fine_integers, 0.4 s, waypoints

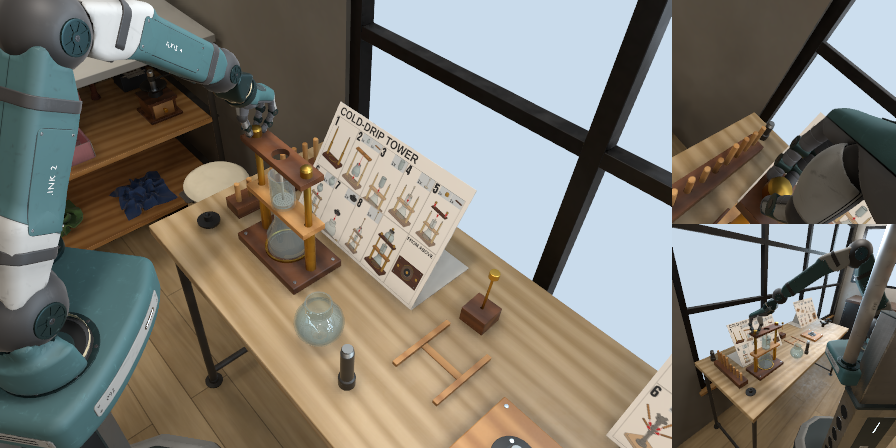R 196 587 311, -15 9 -99, 47 88 1, 15, tips 13 28 123, 21 56 126, 3 60 125. Base. Camera 529 -365 993, -12 71 -70, 99 16 0
19631,58673,31059,-7221,-28876,-755,1460,1292,2848,12335,2117,5630,12581,307,5984,12528,0,0,0

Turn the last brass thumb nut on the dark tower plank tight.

19950,58348,31023,-9807,-26305,-1750,50,1945,6341,10833,1940,3017,11229,511,4400,11718,5,0,-1
